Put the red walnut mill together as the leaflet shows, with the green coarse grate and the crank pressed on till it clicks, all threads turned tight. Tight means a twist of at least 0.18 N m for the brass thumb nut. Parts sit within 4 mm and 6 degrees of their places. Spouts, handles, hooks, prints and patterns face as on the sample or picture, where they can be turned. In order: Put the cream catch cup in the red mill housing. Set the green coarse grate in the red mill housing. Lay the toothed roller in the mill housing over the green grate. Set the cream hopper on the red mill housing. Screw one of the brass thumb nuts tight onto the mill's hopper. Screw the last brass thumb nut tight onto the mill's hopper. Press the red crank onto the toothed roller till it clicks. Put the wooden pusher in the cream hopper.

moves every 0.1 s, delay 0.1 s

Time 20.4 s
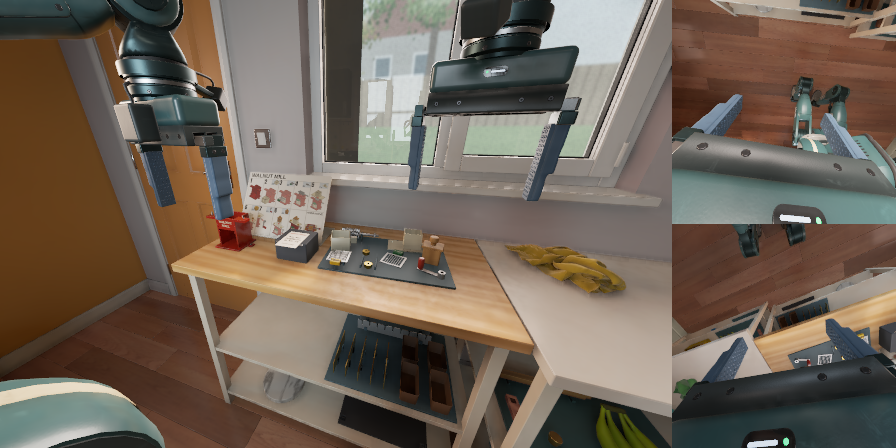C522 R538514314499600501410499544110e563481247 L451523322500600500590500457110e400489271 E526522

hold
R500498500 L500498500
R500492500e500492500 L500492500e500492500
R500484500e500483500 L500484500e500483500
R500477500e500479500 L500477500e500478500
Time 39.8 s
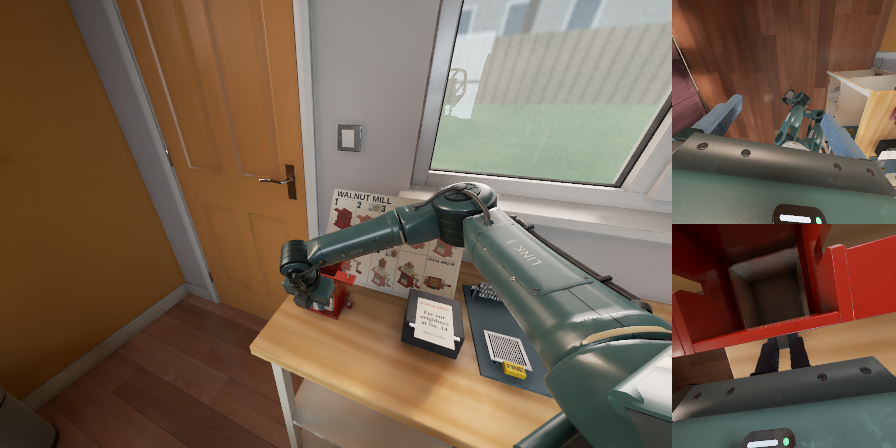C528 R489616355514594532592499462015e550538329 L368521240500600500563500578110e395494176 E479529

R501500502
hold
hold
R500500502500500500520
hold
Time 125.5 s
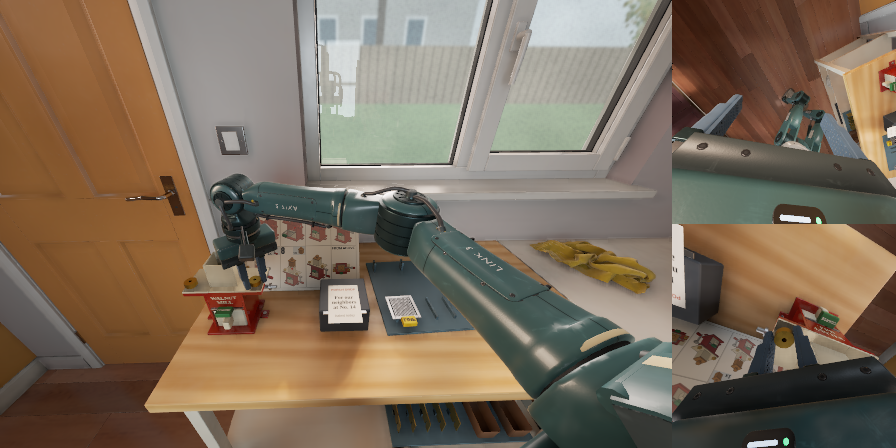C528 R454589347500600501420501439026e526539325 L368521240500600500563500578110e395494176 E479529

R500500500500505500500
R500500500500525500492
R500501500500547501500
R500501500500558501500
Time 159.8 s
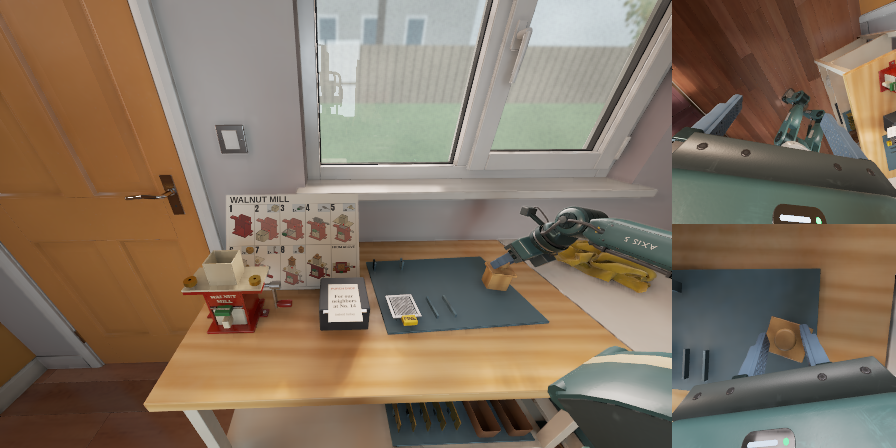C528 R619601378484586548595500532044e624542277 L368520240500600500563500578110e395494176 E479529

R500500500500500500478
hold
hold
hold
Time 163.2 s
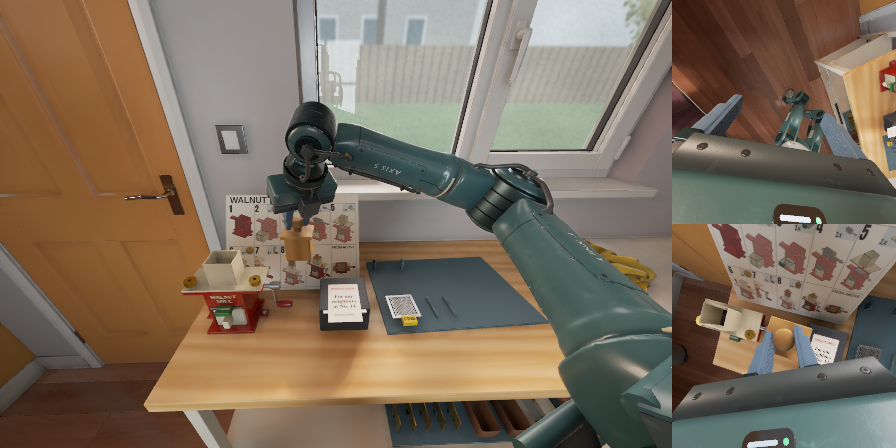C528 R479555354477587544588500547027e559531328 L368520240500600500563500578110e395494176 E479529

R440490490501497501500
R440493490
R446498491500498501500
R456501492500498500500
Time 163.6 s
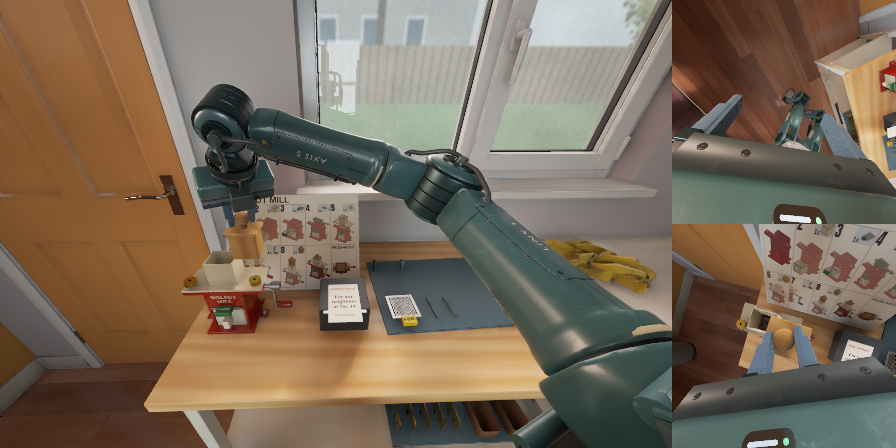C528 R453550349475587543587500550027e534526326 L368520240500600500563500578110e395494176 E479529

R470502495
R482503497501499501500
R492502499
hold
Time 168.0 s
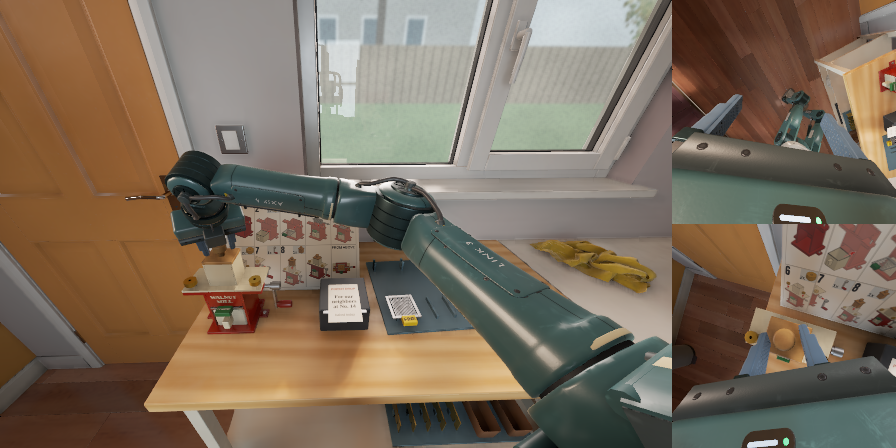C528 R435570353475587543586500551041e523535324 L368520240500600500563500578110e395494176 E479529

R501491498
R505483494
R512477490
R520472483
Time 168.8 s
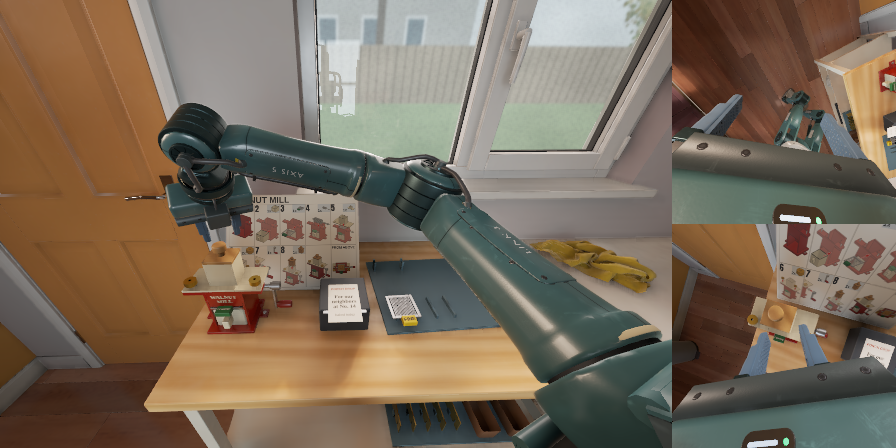C528 R445554343474586543586500551041e532527326 L368520240500600500563500578110e395494176 E479529

R510493491
R504498496
hold
hold
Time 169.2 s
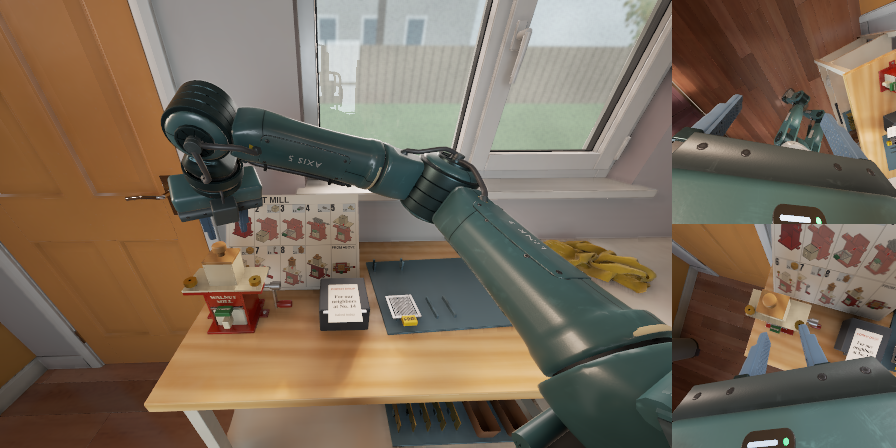C528 R451550338475587543586500551041e535525326 L368520240500600500563500578110e395494176 E479529

hold
hold
hold
hold
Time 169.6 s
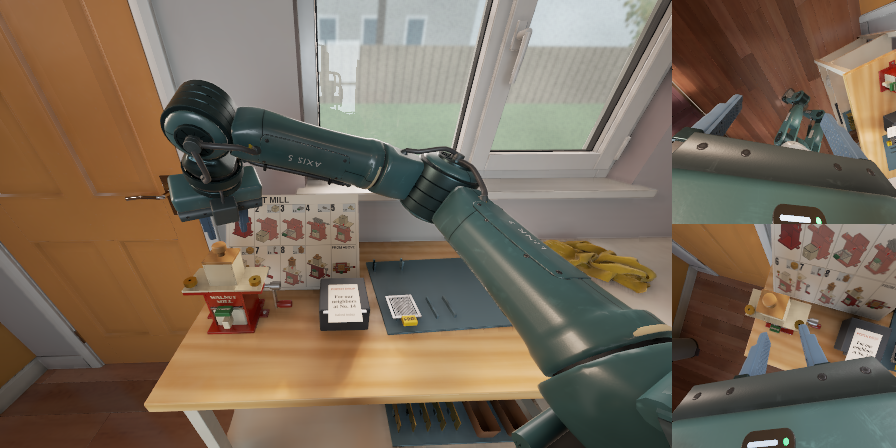C528 R451550338475587543586500551041e535525326 L368520240500600500563500578110e395494176 E479529

hold
hold
hold
hold
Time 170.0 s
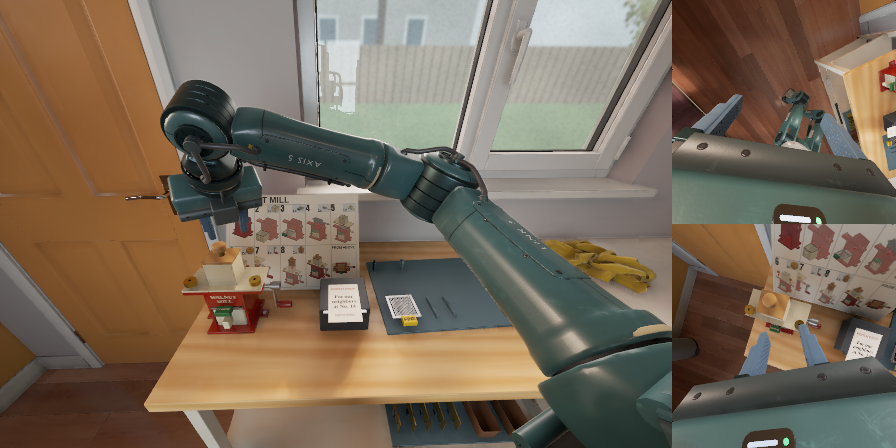C528 R450550338475587543586500551041e535525326 L368520240500600500563500578110e395494176 E479529

done
